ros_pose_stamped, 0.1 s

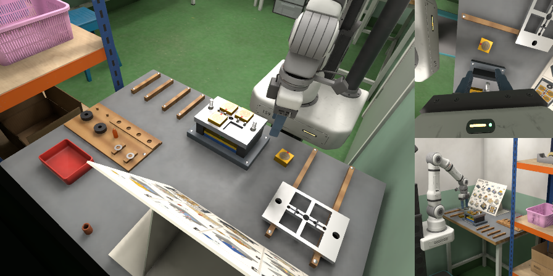R 373 46 115, 1 -4 -100, 94 33 0, 52. Camera 850 153 545, -57 -36 -74, -58 81 6
pose: {position: {x: 0.3727, y: 0.0462, z: 0.1155}, orientation: {x: 0.578, y: 0.815, z: -0.012, w: 0.017}}
gripper: {position: 0.0516}

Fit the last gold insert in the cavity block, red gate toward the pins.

pose: {position: {x: 0.3665, y: 0.0650, z: 0.0992}, orientation: {x: 0.657, y: 0.753, z: -0.001, w: 0.001}}
